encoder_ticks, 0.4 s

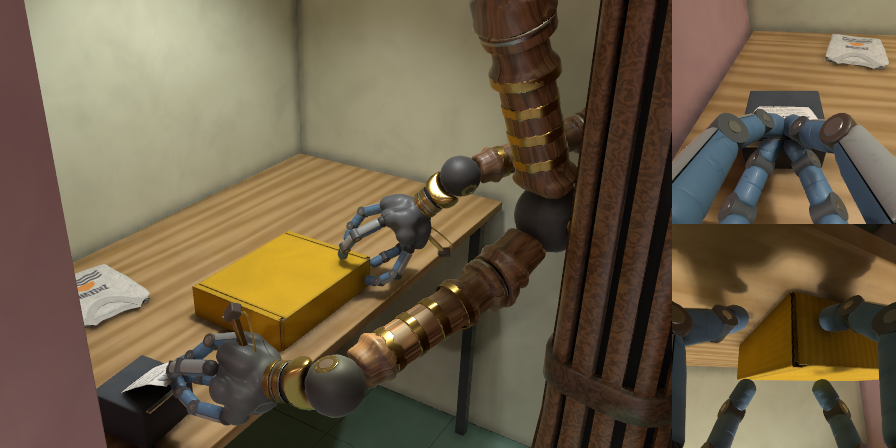R joints 80 36 -142 106 -8 -40 0, 506 -9 64, 58 41 -71, 1 86 51, 94, tips 0 -57 179, 56 0 179, 0 57 179, -56 0 179. L joints 70 -26 7 100 84 -59 36, 371 544 127, 93 26 -27, 37 -63 68, 2, tips 0 11 179, 11 0 179, 1 -11 179, -10 0 179. Torso joints 595. Base. Camera -461 1039 829, 64 -64 -43, -71 -70 -1
2957,2455,436,3255,1952,1596,2046,94,0,-57,179,56,0,179,0,57,179,-56,0,179,2845,1755,2124,3188,3002,1376,2458,2,0,11,179,11,0,179,1,-11,179,-10,0,179,595,0,0,2048

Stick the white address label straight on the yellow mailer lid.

2957,2455,436,3255,1952,1596,2046,94,0,-57,179,56,0,179,0,57,179,-56,0,179,2845,1754,2123,3192,3002,1377,2461,0,1,-2,172,-4,1,170,0,3,171,6,1,171,595,0,0,2048
